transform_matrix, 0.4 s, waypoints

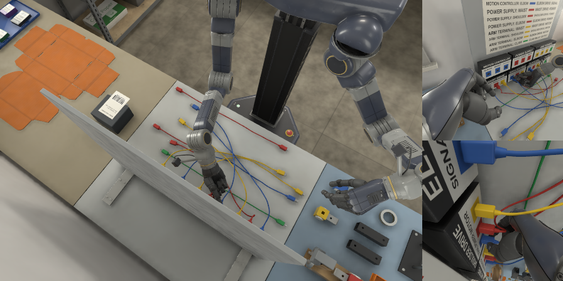R 597 90 76, 60 80 -6, -9 0 -100, 0, tips 12 39 123, 15 61 125, 7 45 62, -10 43 56, -22 42 51. L 423 356 271, -3 -61 -79, -95 26 -17, 12, tips 14 -28 124, 15 -66 126, 6 -43 74, -10 -40 66, -22 -39 60. Base. Camera 739 180 1056, -31 -23 -92, -54 84 -3
right matrix: 0.797 -0.086 0.598 0.597 -0.600 -0.004 0.800 0.090 -0.067 -0.996 -0.055 0.076; gripper: 0.000; thumb: 0.012 0.039 0.123; index: 0.015 0.061 0.125; middle: 0.007 0.045 0.062; ring: -0.010 0.043 0.056; little: -0.022 0.042 0.051
left matrix: -0.310 -0.950 -0.025 0.423 -0.745 0.259 -0.615 0.356 0.591 -0.171 -0.788 0.271; gripper: 0.012; thumb: 0.014 -0.028 0.124; index: 0.015 -0.066 0.126; middle: 0.006 -0.043 0.074; ring: -0.010 -0.040 0.066; little: -0.022 -0.039 0.060
base: 0.000 0.000 0.000

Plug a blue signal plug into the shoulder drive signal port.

right matrix: 0.790 -0.064 0.610 0.601 -0.611 0.003 0.792 0.091 -0.053 -0.998 -0.037 0.076; thumb: 0.019 0.068 0.109; index: 0.022 0.027 0.108; middle: 0.007 0.045 0.063; little: -0.021 0.041 0.052
left matrix: -0.306 -0.952 -0.032 0.424 -0.742 0.259 -0.619 0.356 0.597 -0.166 -0.785 0.271; thumb: 0.014 -0.027 0.124; little: -0.021 -0.039 0.058
